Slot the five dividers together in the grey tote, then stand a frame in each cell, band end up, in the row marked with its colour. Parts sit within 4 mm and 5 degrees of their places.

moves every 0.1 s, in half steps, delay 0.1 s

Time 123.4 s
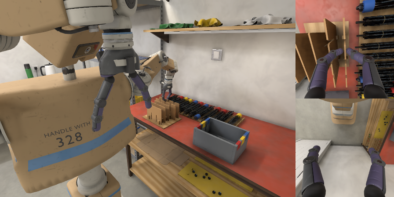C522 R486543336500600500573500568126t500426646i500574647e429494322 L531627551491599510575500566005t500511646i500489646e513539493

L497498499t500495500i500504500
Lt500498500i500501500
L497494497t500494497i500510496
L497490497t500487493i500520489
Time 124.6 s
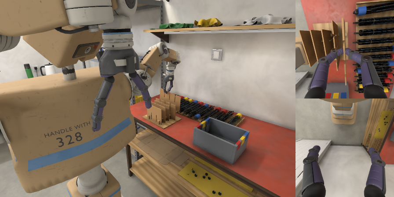C522 R486543336500600500573500568126t500426646i500574647e429494322 L534608548490599512575500566000t500506645i500492646e513527489

L553444430508500508500
L562450422508500508500e532464463
L563460419505500507500
L566464416504500505500
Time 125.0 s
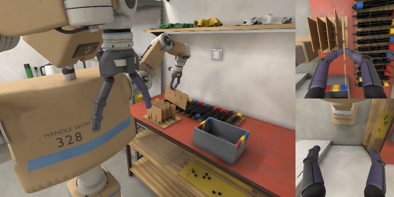C522 R486543336500600500573500568126t500426646i500574647e429494322 L546597534484597519575500566000t500506645i500492646e517516482

L565468416503500503500
L564472414503500503500
L561478413
L564484410e550492449
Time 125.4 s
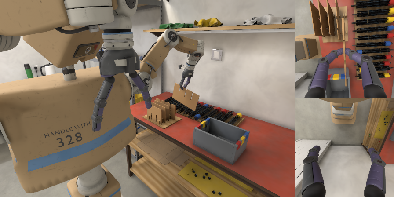C522 R486543336500600500573500568126t500426646i500574647e429494322 L559592516481596522576500565000t500506645i500492646e524511473

L564488410495498498500
L562492411494498496500
L560496410493498494500
L558498410493500494500
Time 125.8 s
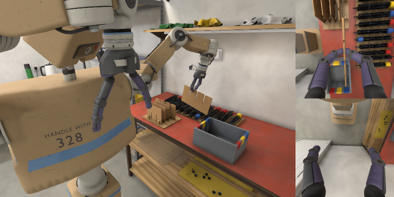C522 R486543336500600500573500568126t500426646i500574647e429494322 L573590498482596521575500566000t500506645i500492646e533509463

L556500407493498494500
L556500407492498492500
L554502408492498492500
L556502407491498493500
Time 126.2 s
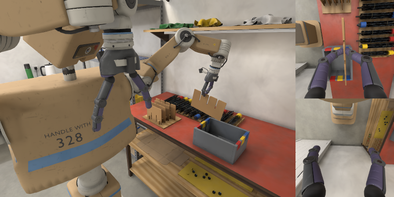C522 R486543336500600500573500568126t500426646i500574647e429494323 L585591478485598517574500567000t500506645i500492646e540510455

L552502408491498493500
L550502414492498492500
L540500431492498492500
L528500449
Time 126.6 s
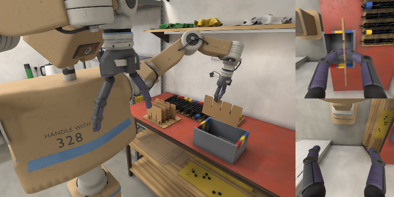C522 R486543336500600500573500568126t500426646i500574647e429494323 L596592460489599512573500568000t500506645i500492646e546513445

L512498473
hold
hold
L496496502499500498500
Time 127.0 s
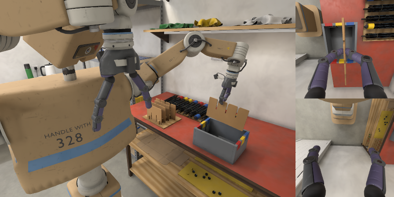C522 R486543336500600500573500568126t500426646i500574647e429494323 L599592455490599510573500568000t500506645i500492646e548514441

hold
L496498500
L496508502502500495500
L497518503505500491500
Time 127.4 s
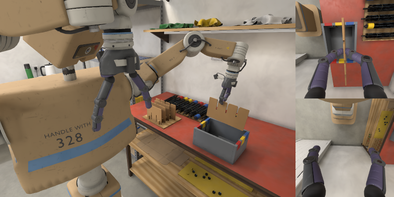C522 R486543336500600500573500568126t500426646i500574647e429494323 L599593455491599510573500568000t500506645i500492646e548514442

L497522503505500491500
L498522501504500494500
L497520499
L497514499
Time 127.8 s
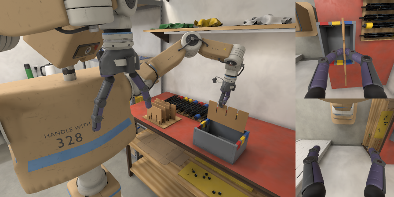C522 R486543336500600500573500568126t500426646i500574647e429494323 L600598456495599513573494568000t500506645i500492646e547515447

L497508497
L498506496
L500506496
L500508496
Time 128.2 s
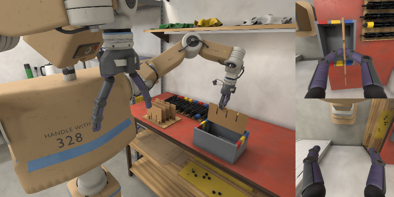C522 R486543336500600500573500568126t500426646i500574647e429494323 L600601455496599513573494568000t500506645i500492646e548516447

L497510499499500498500
L496512500
L493520503497500497500
L491528504497500497500
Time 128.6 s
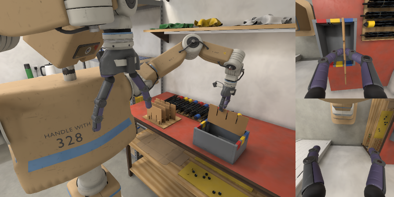C522 R486543336500600500573500568126t500426646i500574647e429494323 L601604455496599513573494568000t500506645i500492646e548518448

L490532507496500495500
L490532507496500495500
L492534506
L493540503498500496500
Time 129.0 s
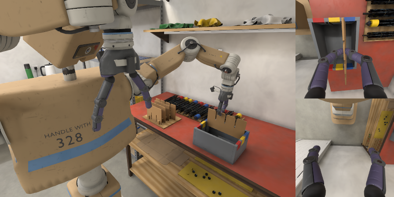C522 R486543336500600500573500568126t500426646i500574647e429494323 L599611456499599510573494568000t500506645i500492646e547521454

L494546500
L494548500
L496540502
L496532500
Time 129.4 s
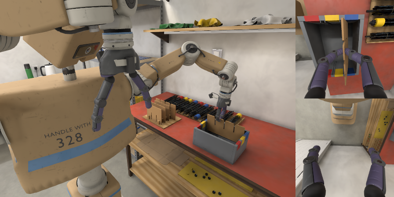C522 R486543336500600500573500568126t500426646i500574647e429494323 L599621456500600510573494568000t500506645i500492646e548526457

L495522498
L493514499
L495508498
hold
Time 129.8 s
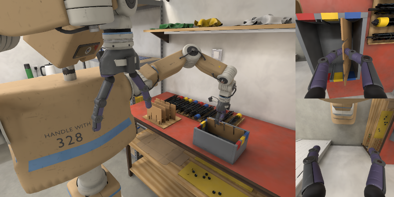C522 R486543336500600500573500568126t500426646i500574647e429494323 L599626457500600510573493568000t500506645i500492646e549529457

L493498499
hold
hold
Lt500487494i500521489
Lt500496498i500508497
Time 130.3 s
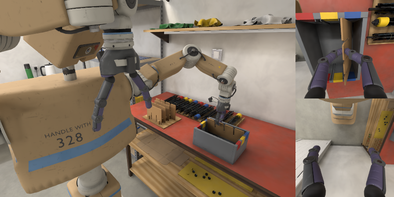C522 R486543336500600500573500568126t500426646i500574647e429494322 L600626457500600510573493568000t500506645i500492646e550530457

L492494497t500501500i500499500
Lt500503500i500497500
L496492500t500504500i500495500
L496488502
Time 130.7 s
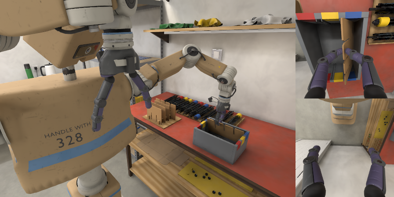C522 R486543336500600500573500568126t500426646i500574647e429494322 L599626456500600510573493568002t500509646i500490646e549530457

L495470504i500498500
L492448508500498500500t500502500
L485430521500494500500t500502500i500499500
L476426536502490499500t500502500
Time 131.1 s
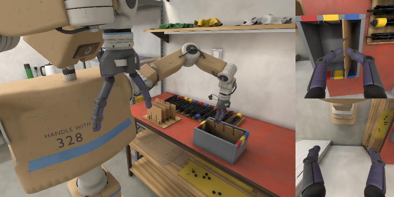C522 R486543336500600500573500568126t500426646i500574647e429494323 L599621457500600509572494569009t500512645i500487646e548527457

L462432559501488502500
L450440577502486504500t500501500
L439450591502486504500
L433462593502490504500
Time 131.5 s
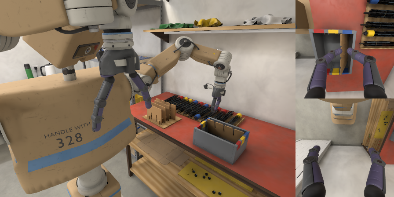C522 R486543336500600500573500568126t500426646i500574647e429494322 L593608468499600509567494574011t500514645i500486646e541520464

L431478594500496504500
L429490593502500506500
L426500592502502506500
L424504593502504504500
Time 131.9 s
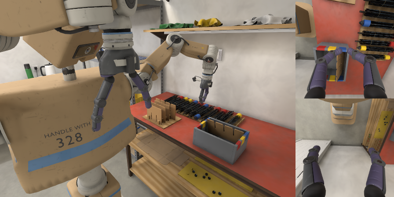C522 R486543336500600500573500568126t500426646i500574647e429494322 L580603487496599509564496577012t500515646i500486646e530516473

L423508591502504504500
L422512587502506504500
L420514584502506504500
L419514582502506504500
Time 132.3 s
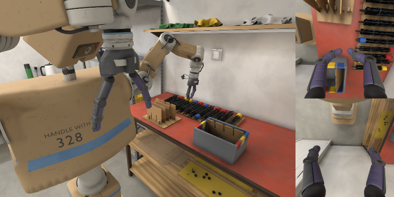C522 R486543336500600500573500568126t500426646i500574647e429494322 L565605506493599510566497575012t500515646i500486646e520516479

L415516581504506505500
L415518577504508505500
L411520577504508505500
L410522575502508506500
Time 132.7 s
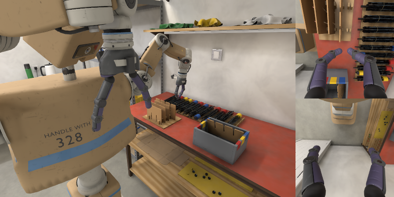C522 R486543336500600500573500568126t500426646i500574647e429494322 L549609523491599511570498572012t500515646i500486646e513517484

L413522572502508506500
L416522568504508505500
L425520560503506503500
L443514544503504503500
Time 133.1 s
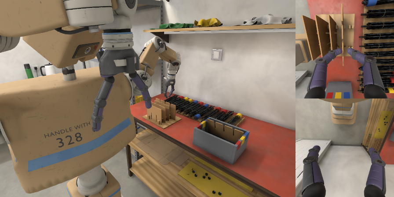C522 R486543336500600500573500568126t500426646i500574647e429494322 L531614538488598513574500568012t500515646i500486646e507520488

L466506523
L486500508503502501500
hold
hold
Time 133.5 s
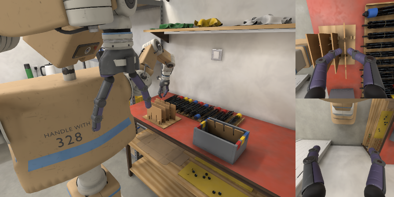C522 R486543336500600500573500568126t500426646i500574647e429494322 L524617544487598514575500566012t500515646i500486646e505522490

hold
hold
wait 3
L499514498
L499528498
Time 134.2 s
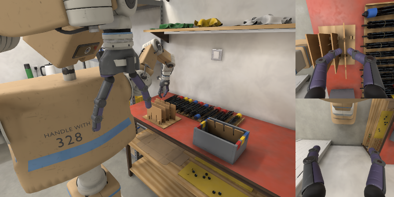C522 R486543336500600500573500568126t500426646i500574647e429494322 L524617544487598515575500566012t500515646i500486646e505522490

L499536498
L497532499
L497528499
L497522499
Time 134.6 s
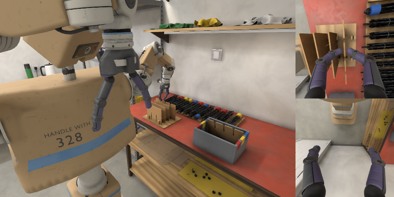C522 R486543336500600500573500568126t500426646i500574647e429494322 L524624544487598515575500566012t500515646i500486646e505527491

L499512498
hold
L497498499
hold
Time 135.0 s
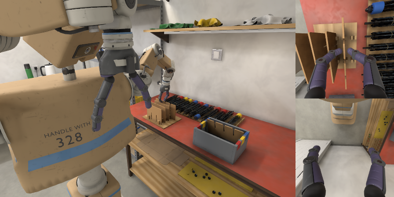C522 R486543336500600500573500568126t500426646i500574647e429494322 L524627544487598515575500566012t500515646i500486646e506529492

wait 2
L497498499t500496500i500505500
hold
L497500499i500505500
Lt500496501i500505500
Li500505500
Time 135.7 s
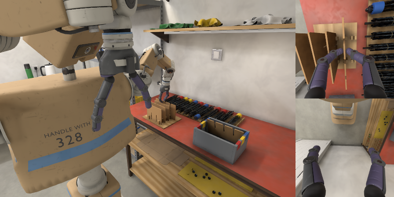C522 R486543336500600500573500568126t500426646i500574647e429494322 L524627544487598515575500566004t500511645i500490647e506529492

L497496499t500496500i500505500
L497494499t500494496i500510495
L497492499t500487493i500520489
L497476499t500482489i500527482
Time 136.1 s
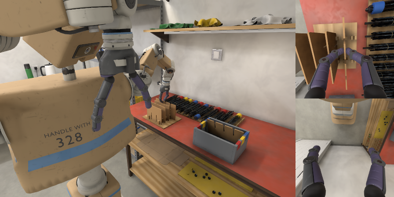C522 R486543336500600500573500568126t500426646i500574647e429494322 L524627544487598515575500566000t500509647i500492647e506529492

L497458499i500526484
L498440496500498500500t500481490
L502432495e502472488
L512428493501498502500
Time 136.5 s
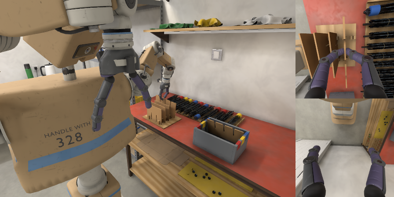C522 R486543336500600500573500568126t500426646i500574647e429494322 L524620544487598515575500566000t500508645i500494646e505524490

L527434486503496501500
L549438473504494505500
L565444459505492507500
L579450445505492507500
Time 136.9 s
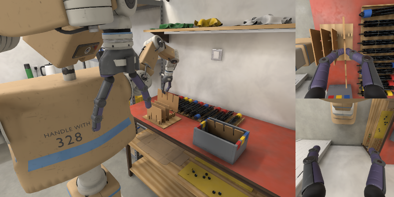C522 R486543336500600500573500568126t500426646i500574647e429494322 L530607542485597517573500568000t500508645i500494646e508517486

L581458435504492505500
L576466429503494503500
L574468423
L567470417
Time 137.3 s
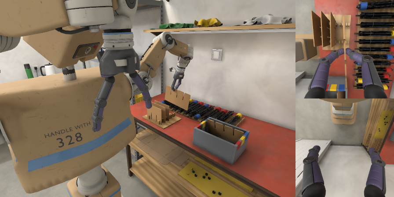C522 R486543336500600500573500568126t500426646i500574647e429494322 L547598529480596520570500572000t500508645i500494646e520513478

L563474413497500497500
L559476408496502495500
L554478408493502494500
L555478405493502494500
